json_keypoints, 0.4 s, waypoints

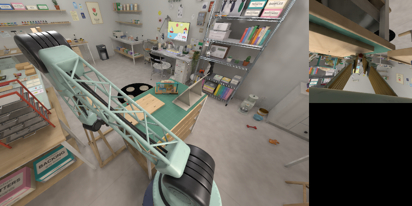R 789 -110 44, 43 -80 -42, 88 48 0, 18. Camera 40 152 770, 53 -52 -67, -70 -72 0
{"arm": {"points": [737.5, -13.8, 94.1, 773.0, -118.5, 43.8, 806.0, -100.5, 43.7]}}

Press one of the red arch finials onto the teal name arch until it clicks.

{"arm": {"points": [737.3, -23.6, 125.5, 776.8, -124.0, 72.0, 794.7, -114.9, 72.0]}}
